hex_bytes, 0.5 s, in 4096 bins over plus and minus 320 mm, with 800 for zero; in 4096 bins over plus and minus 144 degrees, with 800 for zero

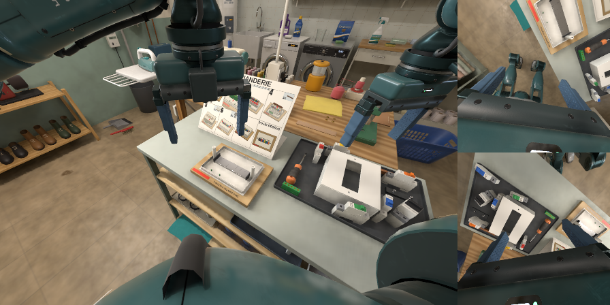R 300 207 268, 0 100 0, -98 0 -19, 110. L -38 173 238, 0 100 0, 98 0 19, 110. Base. Head -11 43. Camera 498, 0 69 73, 100 0 0

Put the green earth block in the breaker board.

80080080080080080000080080080080080080000082C7C281E800800
